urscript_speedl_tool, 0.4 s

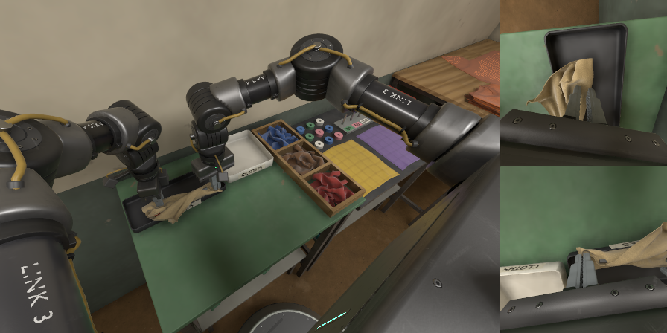R -80 553 425, 1 100 1, -80 1 -60, 2. L -245 571 378, 0 100 0, -26 0 97, 12. Base. Camera 615, 3 74 67, 100 -5 0

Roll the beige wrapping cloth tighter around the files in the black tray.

speedl(in_tool([0.000, 0.000, 0.000, 0.00, 0.00, 0.00]), a=5) # right
rq_move(245) # right
speedl(in_tool([-0.001, -0.002, 0.001, 0.00, 0.00, 0.00]), a=5) # left
rq_move(228) # left
set_base([0.000, 0.000, 0.000])
